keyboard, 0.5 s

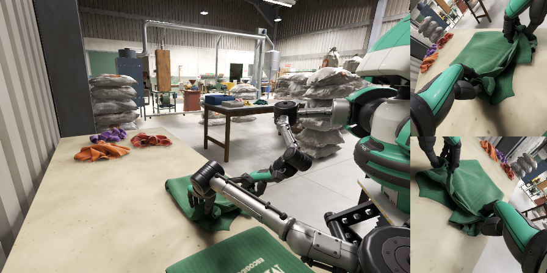R 175 421 616, -6 100 5, -77 -8 63, 3, tips 18 53 121, 21 72 125, 4 70 125, -13 66 121, -28 69 109. L 9 409 530, -1 100 6, 12 6 -99, 1, tips 17 -53 121, 21 -71 124, 4 -67 125, -12 -66 121, -28 -68 109. Base. Camera 1268, 0 29 96, 100 -1 0

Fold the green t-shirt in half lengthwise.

R> d1 x3 L> d1 f9 x1
